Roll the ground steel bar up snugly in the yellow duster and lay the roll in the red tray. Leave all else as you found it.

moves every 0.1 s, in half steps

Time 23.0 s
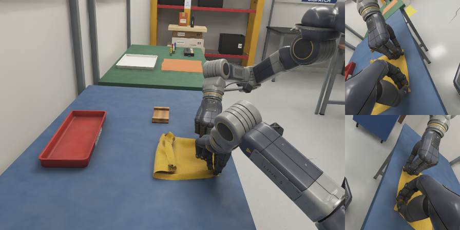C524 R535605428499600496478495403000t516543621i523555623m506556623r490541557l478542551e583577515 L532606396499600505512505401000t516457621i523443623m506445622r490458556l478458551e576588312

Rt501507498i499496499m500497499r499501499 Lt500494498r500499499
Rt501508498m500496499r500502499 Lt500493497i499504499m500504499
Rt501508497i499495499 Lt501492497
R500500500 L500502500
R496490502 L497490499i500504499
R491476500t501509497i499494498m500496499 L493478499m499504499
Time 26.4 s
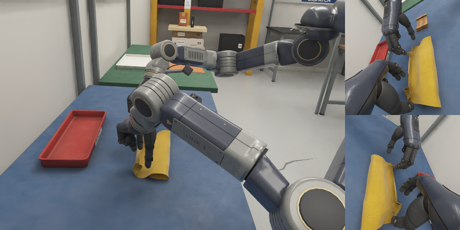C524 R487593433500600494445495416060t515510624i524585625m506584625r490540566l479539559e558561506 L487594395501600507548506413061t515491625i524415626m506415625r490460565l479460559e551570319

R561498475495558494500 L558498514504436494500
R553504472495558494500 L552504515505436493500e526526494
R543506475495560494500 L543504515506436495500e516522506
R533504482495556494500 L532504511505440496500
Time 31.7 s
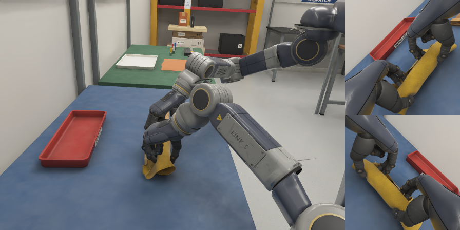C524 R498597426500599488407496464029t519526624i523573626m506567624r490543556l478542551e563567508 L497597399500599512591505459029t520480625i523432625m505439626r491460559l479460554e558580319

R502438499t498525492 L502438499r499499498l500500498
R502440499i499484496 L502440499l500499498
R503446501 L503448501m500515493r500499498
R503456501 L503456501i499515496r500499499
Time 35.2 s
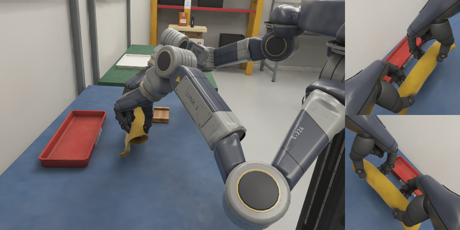C524 R479584438501599488407496463029t519526624i523573626m506567624r490543556l478542551e541559519 L479584411501599512591504460029t521481625i524432626m507440626r490457556l478458551e535571330

Lt497470491
Li498515496m498516493
hold
hold
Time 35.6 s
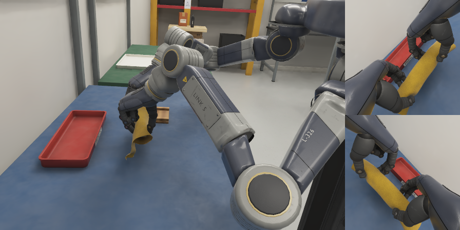C524 R481583436500599488407495463029t519526624i523573626m506567624r490543556l478542551e541559518 L481583409500599513591505460029t521481625i523433626m507440626r490457556l478458551e536571330

Lt497469491
hold
hold
Li499516495
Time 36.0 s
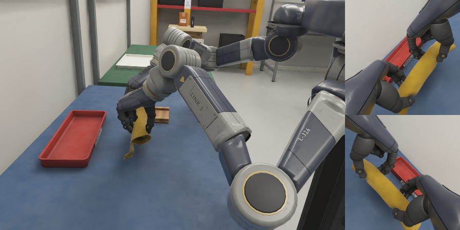C524 R481583437500599488407496463029t519526624i523573626m506567624r490543556l478542551e541559519 L480583410500599512591505460029t521481625i523433626m506440626r490457556l478458551e536571330

hold
hold
Lm499516493
hold
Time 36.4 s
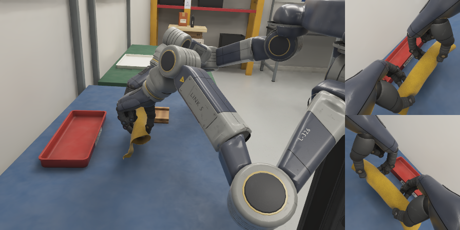C524 R481583437500599488407496463029t519526624i523573626m506567624r490543556l478542551e541559519 L480583410500599512591505460029t522481625i524433626m507441626r490457556l478458551e536571330

hold
hold
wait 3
R489506510500498500500 L491506509500500500500
R474516519500496500500 L477514520
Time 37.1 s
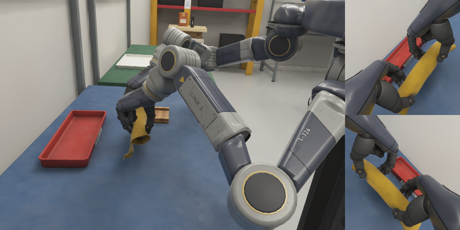C524 R480584437500599488407496463029t519526624i523573626m506567624r490543556l478542551e541560519 L479584410500599512592505460029t522481625i524433626m507441626r490457556l478458551e535571331

R458524527498494501500 L460524528499498498500
R444526532 L449528532
R436526529501496502500 L438526528500498500500
R430522521501496502500i499484496m500490497e482492482 L432522520501498502500e475486532
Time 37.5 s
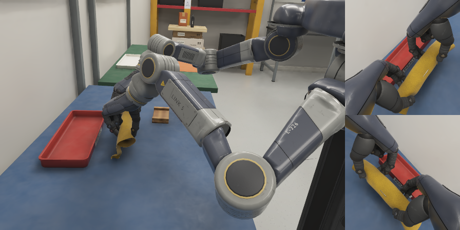C524 R468590444501599488408496460029t519526624i523572626m506567624r490543556l478542551e541562518 L468590417501599512592504462029t522481625i524433626m507441626r490457556l478458551e530570338

R424514513499496503500e472486474 L427516511501498502500e476482529
R422510504499496503500e466486463 L425510505501498502500e475480532
R423506502i499483496e462484454 L423506502501498502500e474476533
R422502500e459480449 L424502499e475474535
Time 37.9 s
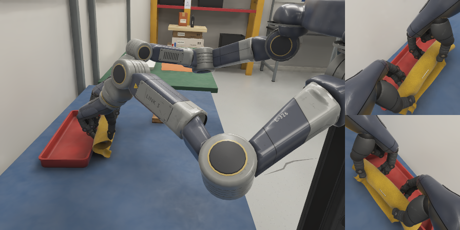C524 R450594446501599488409495458029t520526624i524572626m506567625r490543556l478542551e535559511 L451594419500599512593504464029t522481625i524433626m507441627r490457556l478458551e525566345

R430500498t498526492e463478447 L429498496e475474536
R440498496m499490496 L438498497e480476536
R458506496501498502500 L456506497e487484528
R472516498 L472516498e493496523
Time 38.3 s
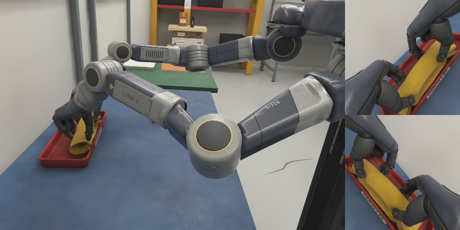C524 R436595445501599488409496458029t520526624i524572626m506566625r490543556l478542551e528555501 L437595418500599512593504464029t522481625i524433626m507441627r490457556l478458551e521561352

R482524500 L481524498e497500517
R488528499 L486528498
R493526499 L492526497
R497522499 L497522499
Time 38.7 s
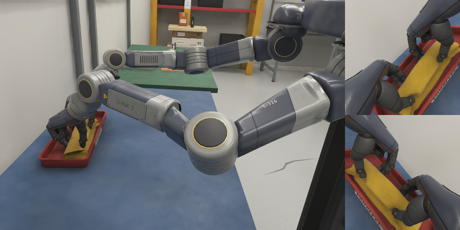C524 R432602445501599488409495458029t520526624i524572626m506566624r490543556l478542551e527556496 L433602418500599512593504464029t522481625i524433626m507441627r490457556l478458551e520562355

R500510500 L500512500
hold
R503510501 L502506499
hold
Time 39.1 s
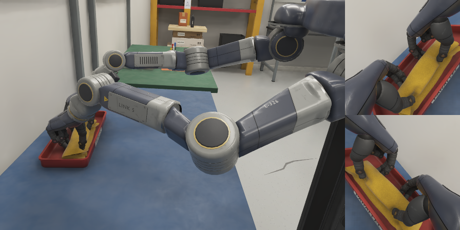C524 R432602445500599488409495458029t520526624i524572626m506566624r490543556l478542551e526557495 L433603418499599512593505464029t522481625i524433626m507441626r490457556l478458551e521562356

Lt496468491
R503512501 L502508499500500500500t497469491i498515496
Rt497518495i499489498m500495498r500499502l501499501 Lt495477495i499508498m499507496r499501502l500501501
Rt496502499i500498499m500504500r500499504l501499503 L504508500499500498500t494494499i499495500m500490499r500501503l501502505
Rt495491500i500505500m500511501r500497507l501497506 Lt493506500i500486500m500481499r500502508l500501506
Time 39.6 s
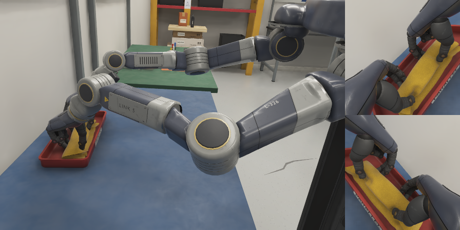C524 R432602445500599488409494458030t520526624i524573626m506568624r490542558l478541552e526557495 L433603418499599513594505465031t521480625i524431626m506438626r490458558l478459552e521563356

Rt495489500i500505499m500511501r500498508l501498507 L502506499t493509499i500486499m500478499r500501505l501502507
Rt496489500i500505499r500499505l500499505 Lt495511499i500488499m499482499
R507500501i500502500r500500502 Lt496509500i500496500m500493500r500500502
Rr500500501 Lt496508499r500500502l500500501
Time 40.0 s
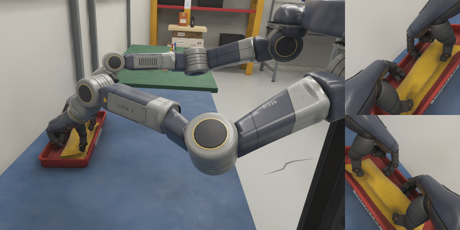C524 R432604445500599488410495458048t515516624i524579625m506578625r490540565l479539559e526557495 L433603418500599513593505465054t516487624i524416625m506419625r490459563l479461559e521563356

R504500500500502500500 Lt497507500i500502500r500500502
R503500501i500499500 Lt497506500
R503496501 L502496499m499498500r500501501
R503476501t499498501 L504476498t498503500r500501501
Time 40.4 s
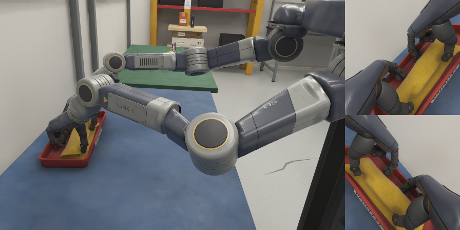C524 R432603445500599488409495458048t515515624i524578625m506578625r490540566l478539559e526557495 L433603418500599512593504465059t514492624i524418625m507418625r490459565l479461560e521562356

R506450504 L507450497t499500500
R516426510t500502500 L517428489t502496500m500499500
R526416521t501502500e503468534 L526420481m500501500
R536420534t501502500e511470546 L539420470t502497500
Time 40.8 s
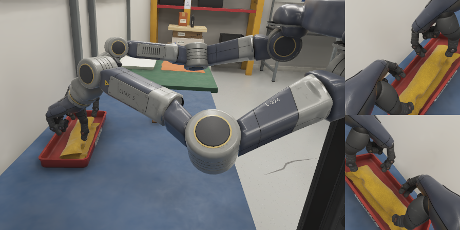C524 R435590448500599488409495458049t514515625i524578625m506578625r490540566l478539559e527552501 L436590416499599512593505465058t514490624i524418625m506416625r490460566l479461560e520559351

R544430541 L547430464t501498500
R543444539 L546442462
R538456533 L541456469e510490462
R523476520 L526476481
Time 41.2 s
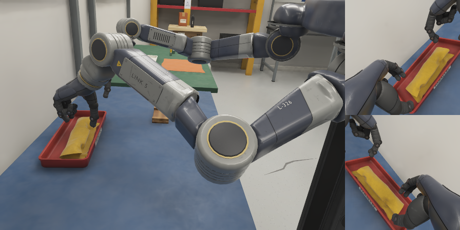C524 R443577456500599488409495458048t515515625i524578625m506578625r490540566l478539559e532549512 L445577408499599512594505465056t515489624i524418625m506417625r490460566l479461560e523557341

hold
R502498499
hold
hold
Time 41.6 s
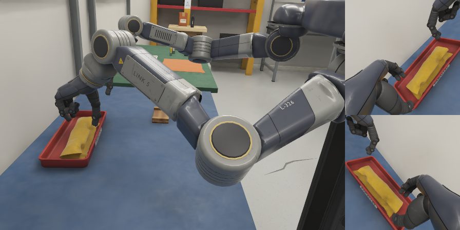C524 R444576457500599488409495458048t515515625i524578625m506578625r490540566l478539559e532549512 L446576407500599512594505465056t515489624i524418625m506417625r490460566l479461560e523557340

hold
L502496499
hold
hold
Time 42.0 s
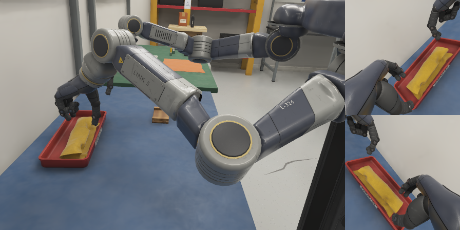C524 R444576457500599488409495458048t515515625i524578625m506578625r490540566l478539559e532549512 L446576407500599512593505465056t515489624i524418625m506417625r490460566l479461560e523556340

hold
hold
hold
hold
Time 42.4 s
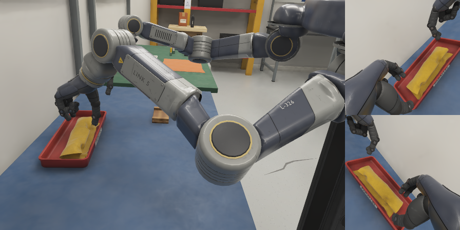C524 R444576457500599488409495458048t515515625i524578625m506578625r490540566l478539559e532549512 L446576407500599512593505465056t515489624i524418625m506417625r490460566l479461560e523556341

hold
hold
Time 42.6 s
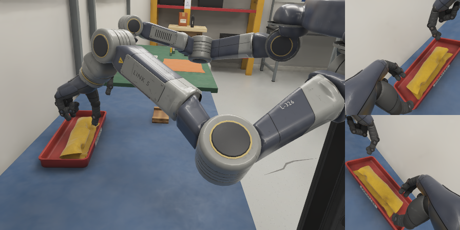C524 R444576457500599488409495458048t515515625i524578625m506578625r490540566l478539559e532549512 L446576407500599512593505465056t515489624i524418625m506417625r490460566l479461560e523556340

L503498501
done
